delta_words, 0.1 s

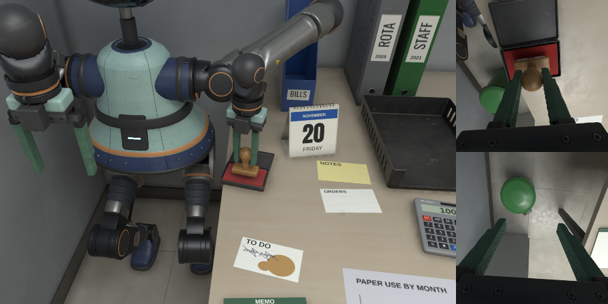R -272 408 476, 0 100 0, 100 0 -8, 80. L 41 568 692, 0 100 0, 94 0 -33, 29. Camera 636, 0 62 78, 100 0 0

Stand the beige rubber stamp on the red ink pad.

R right 0 L down 7 close 29
